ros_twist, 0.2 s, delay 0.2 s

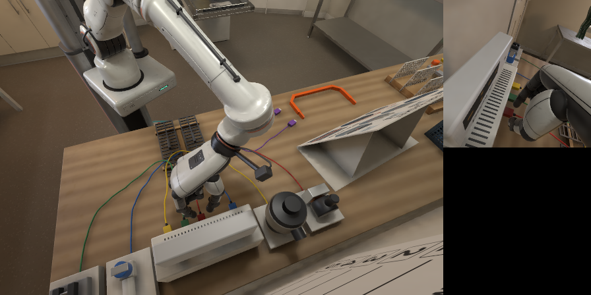R 731 -158 82, 22 -12 -97, -53 -85 -1, 11, tips 17 45 176, 21 91 179, 10 63 90, -14 60 81, -31 59 73. Base. Camera 878 -240 604, -39 41 -82, 72 69 0

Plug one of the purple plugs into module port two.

twist: {linear: {x: -0.011, y: 0.233, z: 0.009}, angular: {x: -0.03, y: -0.03, z: 0.94}}
gripper: {position: 0.023}
thumb: {thumb_x: 0.000, thumb_y: 0.000, thumb_z: 0.000}
index: {index_x: 0.000, index_y: 0.000, index_z: 0.000}
middle: {middle_x: 0.000, middle_y: 0.005, middle_z: -0.003}
ring: {ring_x: 0.000, ring_y: 0.006, ring_z: 0.004}
little: {little_x: 0.000, little_y: 0.000, little_z: 0.000}
cmd_vel: {linear: {x: -0.002, y: 0.001}, angular: {z: 0.00}}
